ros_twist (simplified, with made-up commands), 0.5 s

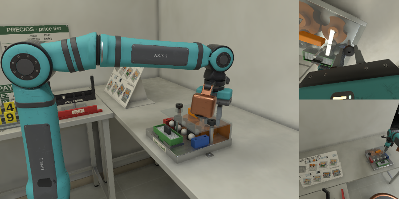R 615 71 116, 0 0 -100, 83 -55 0, 29. Camera 341 -632 446, 7 94 -32, 100 -9 -3

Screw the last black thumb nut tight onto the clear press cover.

twist: {linear: {x: -0.001, y: 0.000, z: 0.000}, angular: {x: 0.00, y: 0.00, z: -0.72}}
gripper: {position: 0.044}
